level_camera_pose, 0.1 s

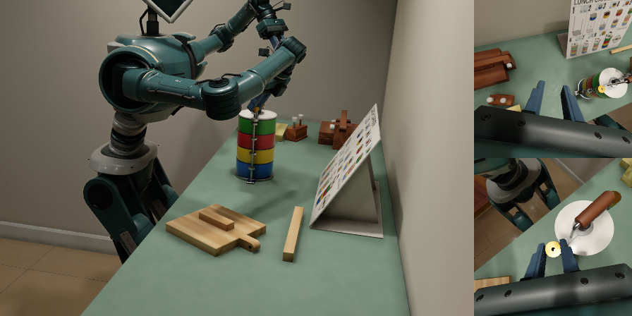R 68 345 1491, -43 83 35, 64 0 77, 25. L 171 228 1811, 45 80 -39, -67 0 -75, 30. Base. Camera 590, 1 32 95, 100 -4 0
R517586623457583535564500577025 L543557703545580461433500425030 B500500500

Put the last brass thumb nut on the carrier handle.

R517587623456582536564501577000
